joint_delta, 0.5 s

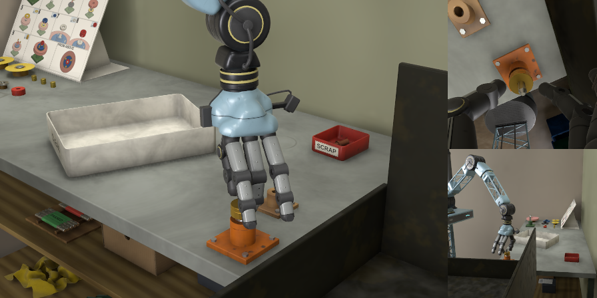R joints 3 47 -10 92 3 41 87, 777 -150 102, -1 -8 -100, -15 -98 9, 50, tips 0 -37 176, 30 104 171, 0 36 178, -30 103 172. Torso joints 594. Camera 278 -994 603, 44 80 -40, 87 -49 -1

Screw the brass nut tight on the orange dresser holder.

R530391536594487434386520t500490500i500520487m500510500r500521486
